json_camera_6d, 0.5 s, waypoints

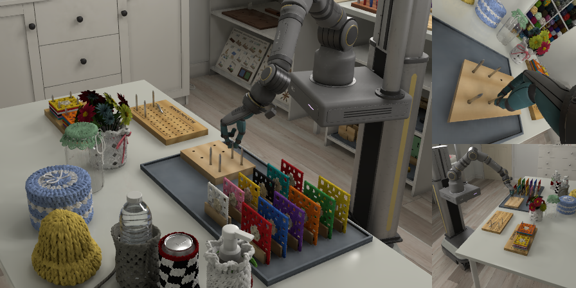R 44 1 1672, -2 89 45, -100 -4 5, 0, tips 13 31 105, 14 46 106, 5 36 60. Base. Camera 828, 1 -89 -45
{"arm": {"position": [0.044, 0.001, 1.672], "rotation": [-0.059, 0.451, -0.891, -0.998, -0.040, 0.046], "gripper": 0.000, "thumb": [0.013, 0.031, 0.105], "index": [0.014, 0.046, 0.106], "middle": [0.005, 0.036, 0.060]}, "base": [0.000, 0.000, 0.000]}

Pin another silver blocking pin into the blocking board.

{"arm": {"position": [0.043, -0.023, 1.664], "rotation": [-0.059, 0.450, -0.891, -0.998, -0.040, 0.046], "gripper": 0.000, "thumb": [0.014, 0.035, 0.103], "index": [0.014, 0.042, 0.105], "middle": [0.005, 0.036, 0.060]}, "base": [0.000, 0.000, 0.000]}
